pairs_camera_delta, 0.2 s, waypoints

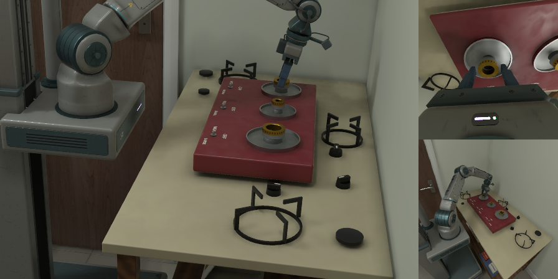R 216 -179 2054, -27 85 44, -16 41 -90, 58. Base. Camera 1627, 3 -90 -42

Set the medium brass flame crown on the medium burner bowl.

position x=+0 y=-2 z=-1 rotation rx=-0.1 ry=+0.0 rz=+0.0 | base forward=+0 left=+0 turn_left=+0.0
